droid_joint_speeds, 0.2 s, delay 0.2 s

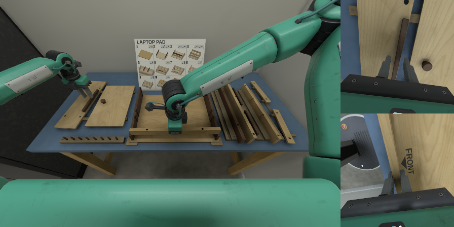R joints 115 16 -114 126 -79 65 12, 380 -19 65, 0 -3 -100, 100 0 0, 15. L joints 85 64 -86 86 -92 89 18, 620 480 49, 0 0 -100, -7 -100 0, 29. Torso joints 585. Base. Head 0 52. Camera 131 2 504, 62 0 -79, 0 -100 0

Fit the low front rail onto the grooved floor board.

[-0.01, 0.00, -0.01, 0.00, -0.01, 0.00, 0.00, 1.00, 0.00, 0.00, 0.00, 0.00, 0.00, 0.00, 0.00, 0.73, 0.000, 0.000, 0.000, 0.00, 0.00, 0.00]
